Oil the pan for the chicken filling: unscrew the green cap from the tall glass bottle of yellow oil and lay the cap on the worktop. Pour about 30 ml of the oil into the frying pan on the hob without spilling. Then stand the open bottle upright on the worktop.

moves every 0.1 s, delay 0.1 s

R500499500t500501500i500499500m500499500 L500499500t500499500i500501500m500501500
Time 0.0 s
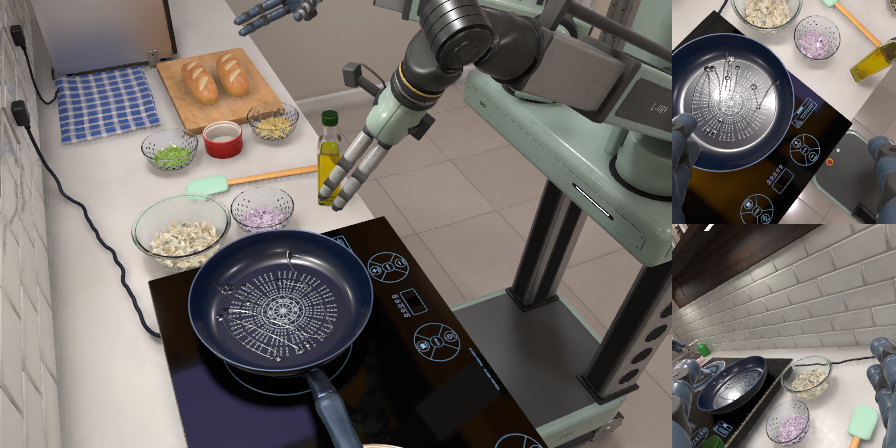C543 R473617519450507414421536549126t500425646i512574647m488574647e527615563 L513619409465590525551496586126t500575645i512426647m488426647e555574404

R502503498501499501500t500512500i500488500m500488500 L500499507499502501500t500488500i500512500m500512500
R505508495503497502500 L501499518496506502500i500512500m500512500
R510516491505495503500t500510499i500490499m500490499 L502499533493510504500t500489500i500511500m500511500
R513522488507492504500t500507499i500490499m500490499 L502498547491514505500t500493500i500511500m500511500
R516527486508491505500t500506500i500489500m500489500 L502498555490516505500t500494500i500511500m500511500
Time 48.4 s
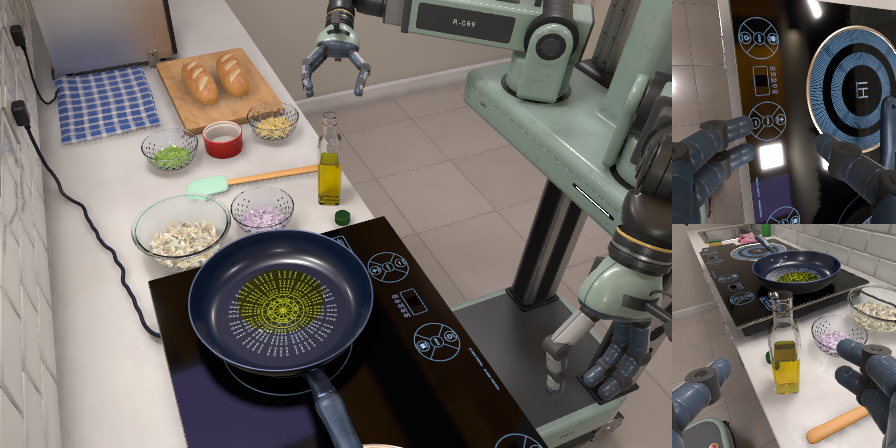C543 R504647509494542409400500507080t500451645i512548647m488548647e531622558 L572639338478591465408468477046t500532645i512468647m488469647e598592379

done
